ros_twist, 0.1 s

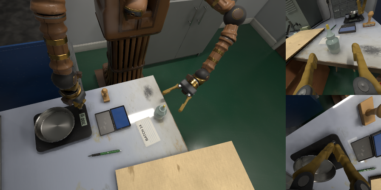R 423 -364 64, 0 0 -100, 68 73 0, 0. L 532 57 57, 33 -91 -24, -94 -34 0, 100. Camera 758 -288 733, -39 28 -88, 35 93 14

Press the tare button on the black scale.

right_twist: {linear: {x: 0.002, y: -0.003, z: -0.075}, angular: {x: 0.00, y: 0.00, z: 0.00}}
right_gripper: {position: 0.000}
left_twist: {linear: {x: 0.000, y: 0.000, z: 0.000}, angular: {x: 0.00, y: 0.00, z: 0.00}}
left_gripper: {position: 0.100}
